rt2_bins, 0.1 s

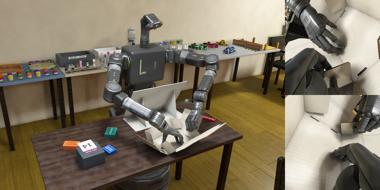R 542 -104 14, 7 3 -100, 0 100 3, 96, tips 11 -12 122, 23 101 126, 4 103 124, -12 102 122, -28 101 104. L 550 48 59, 32 7 -95, -23 97 0, 0, tips 18 -35 106, 20 -50 107, 6 -46 61, -10 -43 56, -22 -41 51. Base. Camera 1576 -886 885, -80 45 -40, 48 88 3

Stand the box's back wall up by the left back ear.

0 129 128 128 128 128 128 31 128 128 128 128 128 128 128 128 128 128 128 128 128 128 128 129 128 128 128 128 128 255 128 128 128 128 128 128 128 128 128 128 128 128 128 128 128 128 128 128
